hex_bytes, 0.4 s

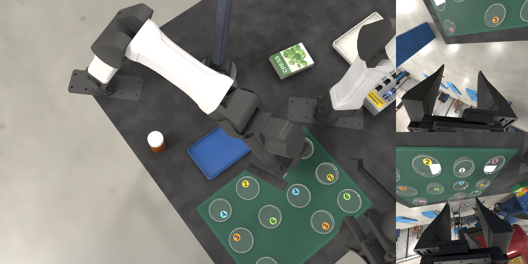R 168 868 199, 54 79 -30, 58 -9 81, 57. L 295 772 37, -26 83 -49, 93 35 10, 75. Camera 974, -1 95 31, 100 1 0

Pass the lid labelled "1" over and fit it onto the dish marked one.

84F8CE9758829DA64B42969190A75C6E164C9F8000
